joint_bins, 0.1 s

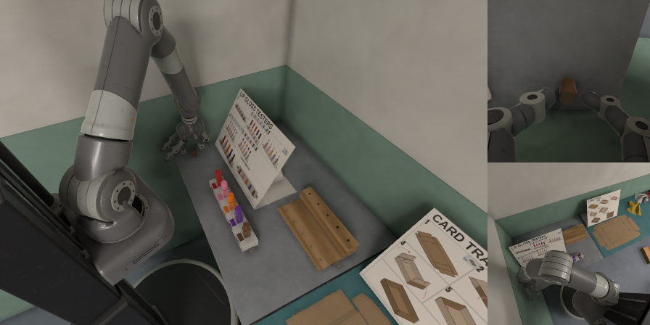R joints -28 42 6 112 1 26 -142, 471 310 43, -2 14 -99, -94 33 6, 32, tips 0 -29 176, 30 125 157, 0 27 178, -30 125 157. Torso joints 807. Base. Camera 47 -483 831, 47 51 -72, 71 -70 -3

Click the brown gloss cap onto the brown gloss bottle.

128 129 128 127 127 128 127 43 128 129 128 128 128 127 128 128 129 128 128 128 128 128 128 128
